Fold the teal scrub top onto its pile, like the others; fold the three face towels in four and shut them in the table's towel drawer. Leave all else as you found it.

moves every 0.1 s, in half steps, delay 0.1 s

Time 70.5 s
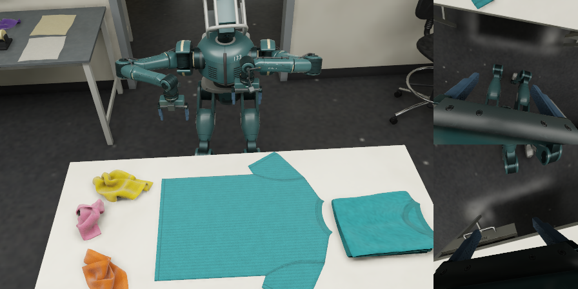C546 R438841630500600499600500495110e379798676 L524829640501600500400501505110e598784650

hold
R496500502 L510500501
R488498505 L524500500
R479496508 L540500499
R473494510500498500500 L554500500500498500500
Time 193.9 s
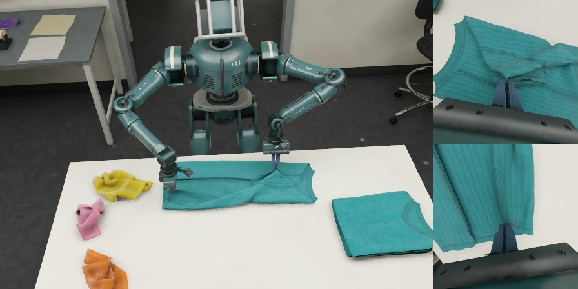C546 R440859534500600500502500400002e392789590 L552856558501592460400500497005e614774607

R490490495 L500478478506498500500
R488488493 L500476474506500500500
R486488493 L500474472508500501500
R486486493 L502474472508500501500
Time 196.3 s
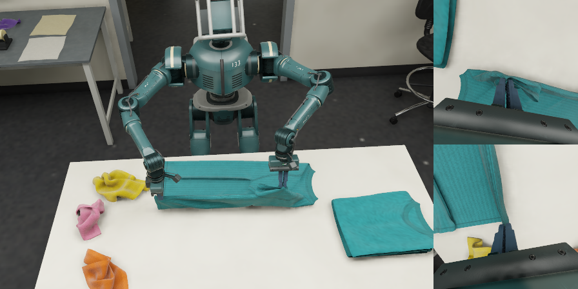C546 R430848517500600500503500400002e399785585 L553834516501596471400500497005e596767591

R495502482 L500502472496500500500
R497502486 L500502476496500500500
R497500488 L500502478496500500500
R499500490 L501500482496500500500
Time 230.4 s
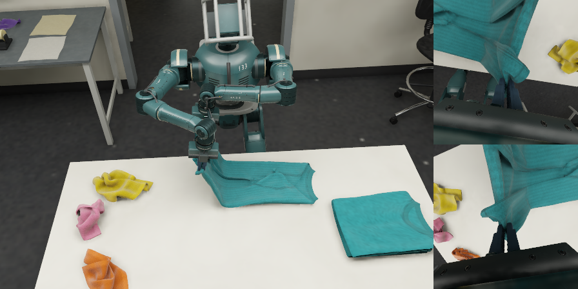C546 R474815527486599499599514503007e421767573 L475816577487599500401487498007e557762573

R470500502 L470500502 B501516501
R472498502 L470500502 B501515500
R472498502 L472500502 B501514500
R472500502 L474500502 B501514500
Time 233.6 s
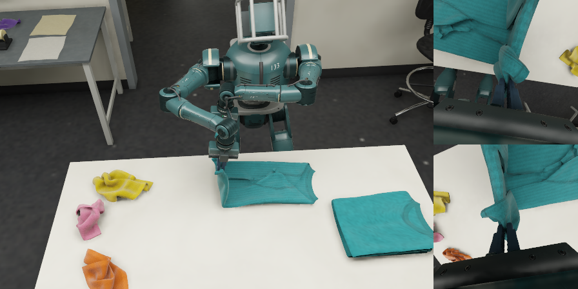C546 R494815526486599500599514503007e444768577 L495816577486599499401486498007e576763574

B503539500
B502538500
B502538500
B502537500
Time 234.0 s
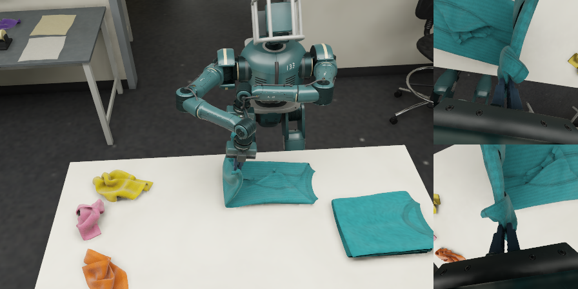C546 R511815526486599500599514503007e460768576 L512816576486599499401486498007e592763573

B502535500
B502533500
B502530500
B502526500
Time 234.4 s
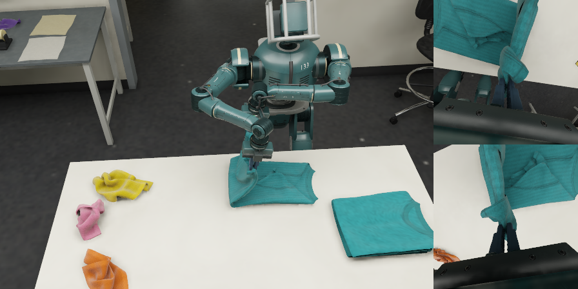C546 R525815525486599500599514503007e475768576 L526816576486599499401486498007e607763573

B501522501
B501518501
B501513500
B501508500
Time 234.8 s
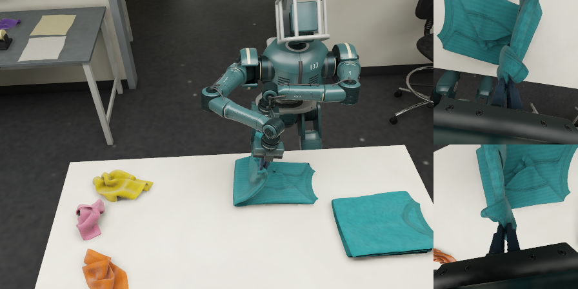C546 R535815525486599499599514503007e485768575 L536816575486599499401486497007e617763573

hold
hold
hold
hold
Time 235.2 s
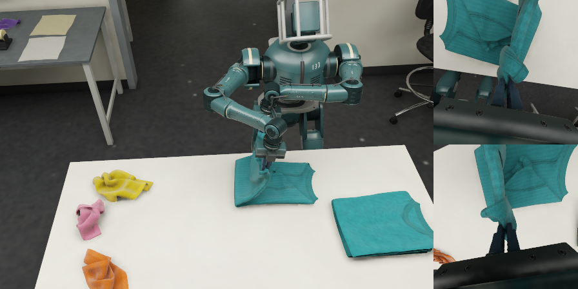C546 R536815525486599499599514503007e487768575 L537816575486599499401486497007e619763572

hold
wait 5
R504504500 L504504500500500502500
R510508499500500502500 L510508499
R514512497500500504500 L516510497500500504500
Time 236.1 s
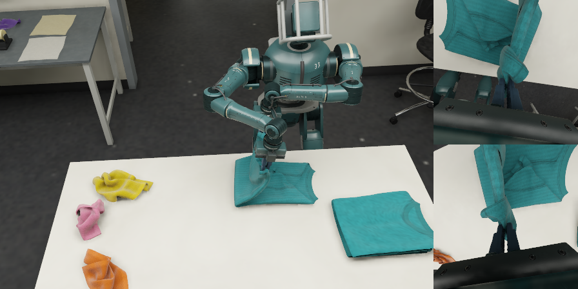C546 R536815525486599499599514503007e487768575 L537817575486599499401486497007e620763572

R518512497500500504500 L518512499
R520516498500500504500 L522516498500500504500
R522518498500500506500 L524518498500500506500
R524520498500500506500 L528520498502500506500
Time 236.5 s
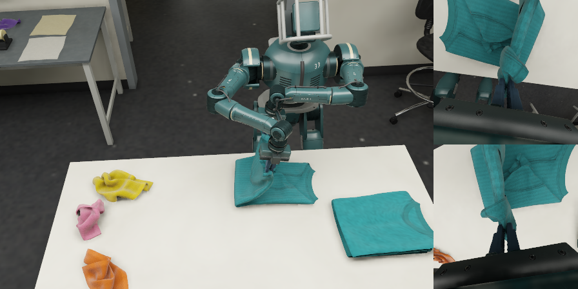C546 R540818524483599499599517503007e491769573 L541820575483599499401483498007e625764571

R528522496500500506500 L530522498502500506500
R530524496500500506500 L532524499500500506500
R532526497500500506500 L534526497500500506500
R532526497499500508500 L534526497499502508500
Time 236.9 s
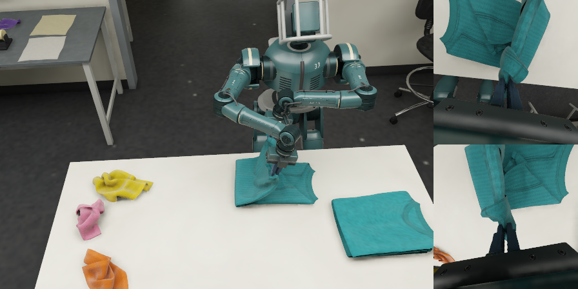C546 R546823523479598499598521503007e497770570 L548824574479598499402479497007e633768569

R530528496499500508500 L532528499501502508500
R526532498499500508500 L528532498499500508500
R524536498499500508500 L526536498499500508500
R524536498499500510500 L524536498499500510500e538520503
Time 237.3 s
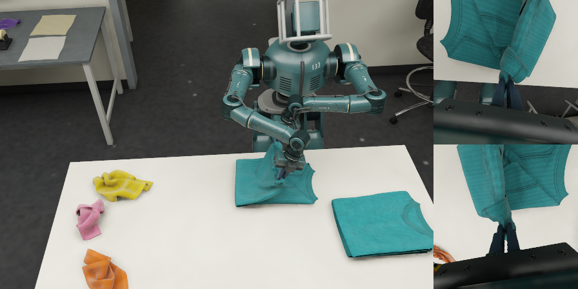C546 R552830523473596499596527502007e505773567 L554831574473596499404473498007e643772569

R524534498499500510500 L524534498501500510500
R522534500499500510500 L526534498499500510500
R522534500499500508500 L526536498499500508500
R524536498499500508500 L524536498499500508500
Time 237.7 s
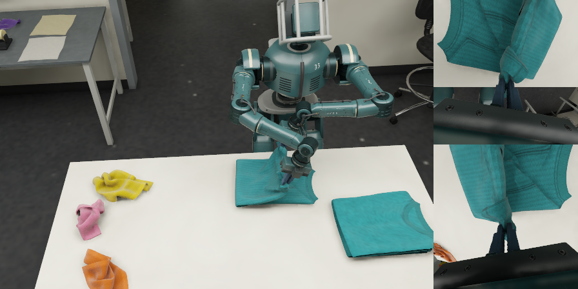C546 R557837523467594499594533502007e513777566 L560838573466594499406466498007e651777569

R524536498499500510500 L524534498499500510500
R522536498499500510500 L526536498499500510500
R522534498499500510500 L524536498499500508500
R520538500499500508500 L520538500501500508500
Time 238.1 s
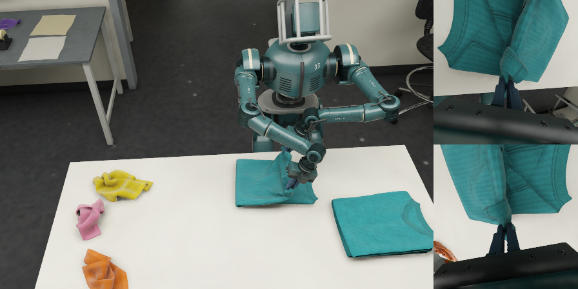C546 R562844522461592499592539502007e521781565 L565846573460592499408460498007e660783571

R516540499499498508500 L518540499501500508500
R514540499499498508500 L516540497499500508500e525522512
R514536497499500508500 L514538497499500508500
R512532499500500506500 L512534499499500508500
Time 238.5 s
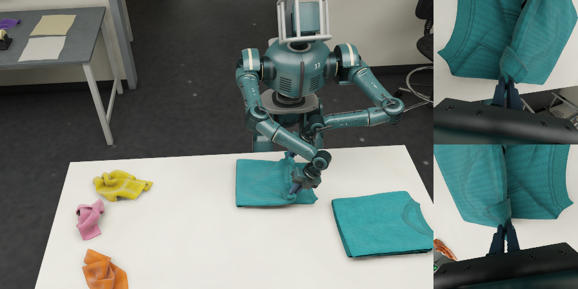C546 R566853522455589499589545502007e529786565 L569854573455589499411455498007e666789574

R510532499500500506500 L512532499500500506500
R510526499500500506500 L510526499500500504500
R510522499500500506500 L510522499500500504500
R506518500 L508518499500500504500
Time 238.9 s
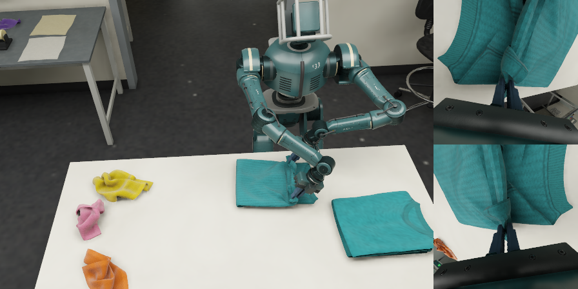C546 R568859522452588499588548502007e536790566 L571860573452588499412452498007e670794576

R504514500500500502500 L506514498500500504500
R502508500500500502500 L502508498
hold
L500500500
